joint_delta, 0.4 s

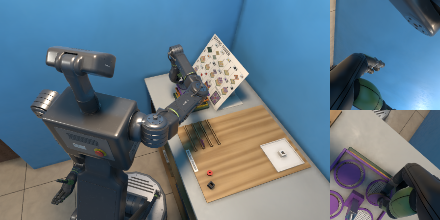R joints 74 21 -68 63 -114 97 93, 591 -204 951, 36 -54 -76, -42 64 -65, 0, tips 15 39 123, 17 53 125, 6 45 63, -10 42 56, -22 42 50. L joints 8 17 -120 27 117 -98 -7, -144 285 701, -64 16 75, 77 15 62, 96, tips 15 12 123, 21 -106 124, 4 -106 125, -13 -107 122, -28 -104 102. Torso joints 458. Base. Camera -364 -386 1854, 61 19 -77, 29 -96 -1

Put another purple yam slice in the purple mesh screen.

R494500502490504491490500t502508498i501490496m500499501r500501500l500500500 L500500500500500500500500 B500500500
